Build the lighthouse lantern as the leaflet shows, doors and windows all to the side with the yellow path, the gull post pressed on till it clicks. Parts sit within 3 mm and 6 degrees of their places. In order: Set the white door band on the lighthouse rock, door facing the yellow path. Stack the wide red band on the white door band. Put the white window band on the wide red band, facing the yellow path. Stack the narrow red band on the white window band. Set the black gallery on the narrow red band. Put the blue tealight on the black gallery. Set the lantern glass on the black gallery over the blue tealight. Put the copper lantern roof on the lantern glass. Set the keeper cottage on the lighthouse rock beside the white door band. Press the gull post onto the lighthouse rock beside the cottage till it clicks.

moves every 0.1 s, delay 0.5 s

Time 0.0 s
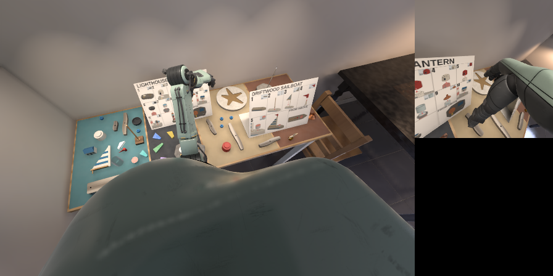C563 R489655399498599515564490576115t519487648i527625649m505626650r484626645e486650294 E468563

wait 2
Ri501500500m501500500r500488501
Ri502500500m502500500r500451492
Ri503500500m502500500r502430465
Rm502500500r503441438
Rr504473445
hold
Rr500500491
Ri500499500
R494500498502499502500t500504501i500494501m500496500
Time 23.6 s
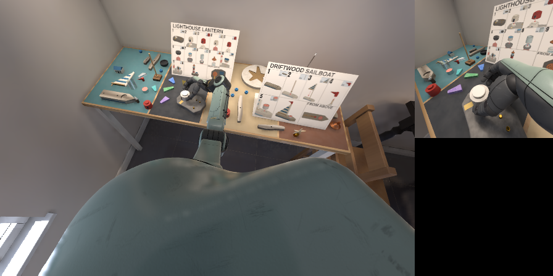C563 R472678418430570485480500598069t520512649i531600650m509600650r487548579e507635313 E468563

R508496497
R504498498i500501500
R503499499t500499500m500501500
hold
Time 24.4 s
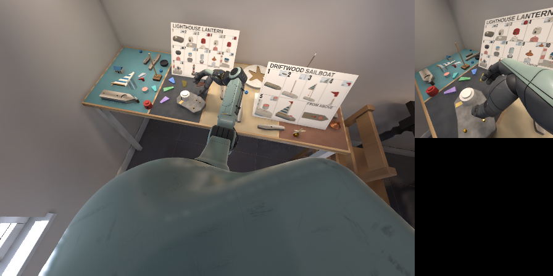C563 R487668417430570485479499598078t520508649i531605650m509604650r487548580e514632314 E468563

R495500489500514499500t500500499i500499500r500501500
R493500488500516499500t500501500i500499500
R492500487500519500500t500508500i500495500m500495500r500500498
R491500486500521500500t500501500i500499500m501500500r500499500
R490501484500523500500i500501500
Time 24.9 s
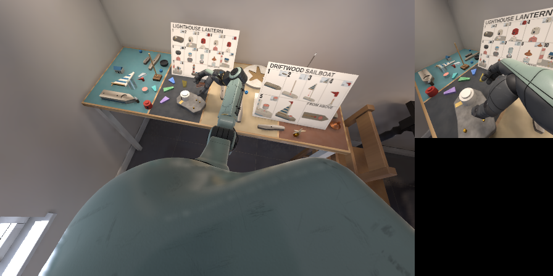C563 R486668416430570488484500599079t520507649i531605650m509605650r487548580e512637309 E468563

R490500483500524500500r500500501
R489500483500524500500i500501500m500501500
R489500485500524499500t500499500
R489500486499523499500
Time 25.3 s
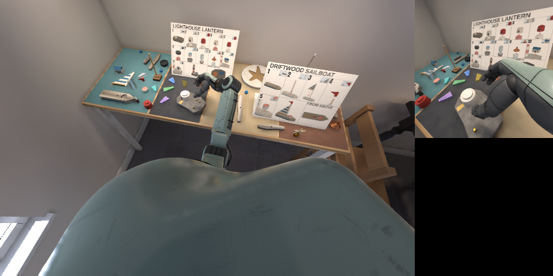C563 R484668413430571505507500600073t520510649i531603650m508602650r487549579e507647297 E468563

R489500486499522500500
R489501486500522500500
R490501488500520500500
R491500490499517500500
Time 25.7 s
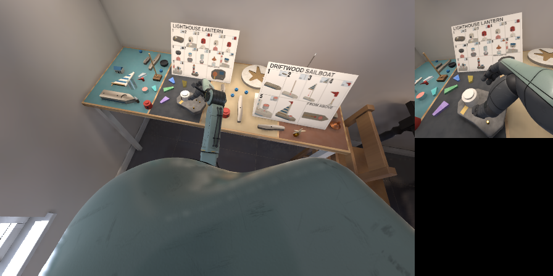C563 R481668407436571530542500591075t520510649i531603650m509603650r487548580e498657280 E468563

R493501494499512499500
R496501497499507499500
R498501499499504500500
R499501499
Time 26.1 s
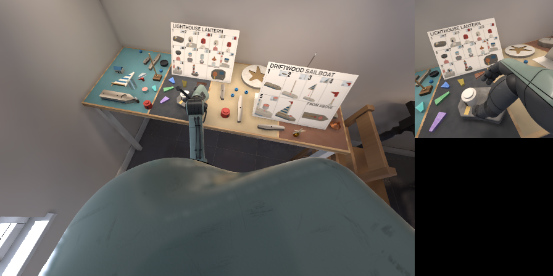C563 R477667401451571550571500570075t520509649i531603650m509603650r487548580e492660269 E468563

R499501499500501500500
hold
hold
R500501502t500501500
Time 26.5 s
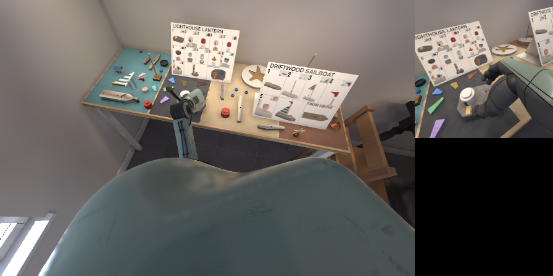C563 R475667398462572558584500555075t520509649i531603650m509603650r487548580e489661267 E468563

R500504509t500502500m500499500
R498509518t500506500i500497500m500497500r500500499
R494517526t500503500r500500501
R490523529t500503500i500498500r500501500
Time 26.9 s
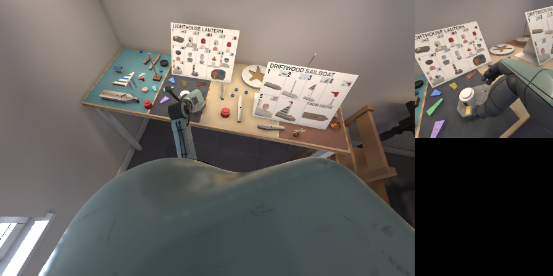C563 R474667398463572559585500553075t520509649i531603650m509603650r487548580e489661267 E468563

R488523525t500509500i500496500m500495500r500500498
R488519519t500501500i500498500m500498500r501500500
R491514514t500502500i500496500m500496500r500500501
R493510510t500503500i500495500m500495500
